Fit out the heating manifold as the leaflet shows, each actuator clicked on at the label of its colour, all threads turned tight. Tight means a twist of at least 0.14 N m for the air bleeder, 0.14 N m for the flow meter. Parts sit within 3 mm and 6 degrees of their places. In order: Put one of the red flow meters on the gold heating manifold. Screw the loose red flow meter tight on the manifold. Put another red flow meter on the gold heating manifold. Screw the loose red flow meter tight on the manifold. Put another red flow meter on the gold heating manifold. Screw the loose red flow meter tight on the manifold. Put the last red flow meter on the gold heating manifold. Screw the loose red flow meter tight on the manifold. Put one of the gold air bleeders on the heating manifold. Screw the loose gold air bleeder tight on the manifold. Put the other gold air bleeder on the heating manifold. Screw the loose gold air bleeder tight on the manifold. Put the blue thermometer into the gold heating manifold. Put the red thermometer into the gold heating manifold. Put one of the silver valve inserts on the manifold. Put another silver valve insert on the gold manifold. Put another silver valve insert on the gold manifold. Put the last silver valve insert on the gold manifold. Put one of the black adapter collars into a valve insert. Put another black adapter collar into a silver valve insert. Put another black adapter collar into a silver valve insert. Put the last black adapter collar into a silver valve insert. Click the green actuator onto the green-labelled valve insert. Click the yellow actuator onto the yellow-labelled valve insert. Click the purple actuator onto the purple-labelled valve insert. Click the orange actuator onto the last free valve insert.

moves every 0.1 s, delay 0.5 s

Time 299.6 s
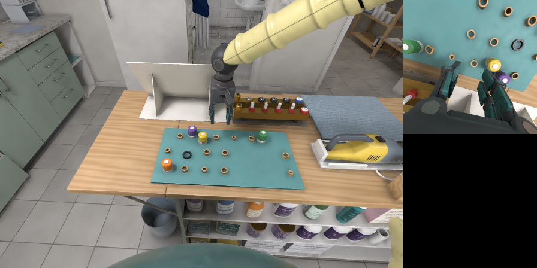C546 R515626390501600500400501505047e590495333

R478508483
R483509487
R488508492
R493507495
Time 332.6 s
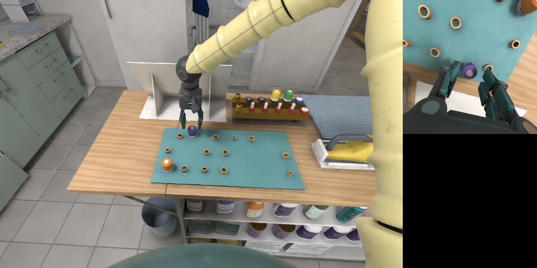C546 R493634398500600500400500504051e572503344

hold
R499506500
R499512500
R499515500
R500515500
R500513499e499509506
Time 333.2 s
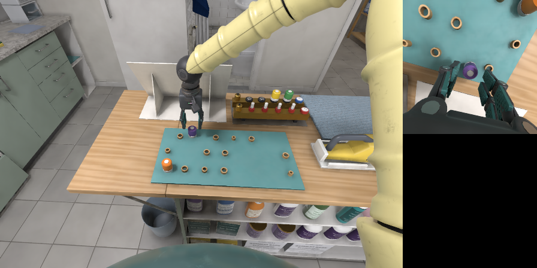C546 R493634398500600500400500504051e572503344

R500511499e500508505
R500509500
R500507500500500500460
R500503500500500500460
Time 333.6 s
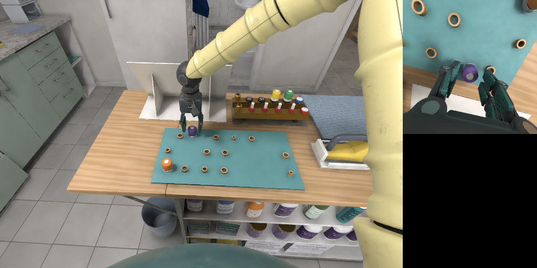C546 R493641398500600500400500504051e570506346

R500501500500500500460
R500500500500500500465
R500500499
hold
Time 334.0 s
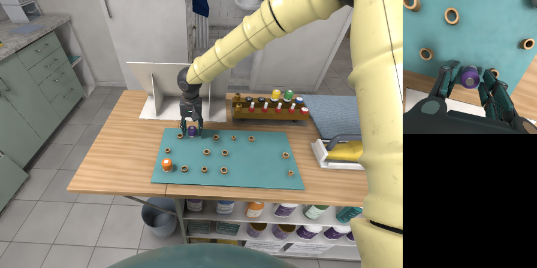C546 R493645398500600500400500504050e569509348

hold
hold
R500489500
R500477500
R502468500
